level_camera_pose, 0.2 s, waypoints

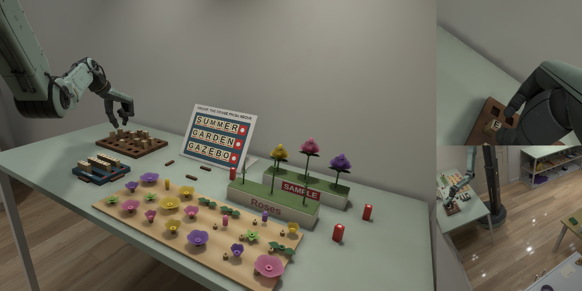R -394 372 1135, 2 100 2, 58 -3 81, 8, tips 19 37 148, 21 76 150, 8 52 90, -13 48 80. Camera 445, 1 38 93, 100 -3 0
R402593534502600502558497581008t500500500i500500500m500500500r500500500

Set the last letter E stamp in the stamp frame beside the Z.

R402593533502600502558497581009t500501500i499499500m500499500
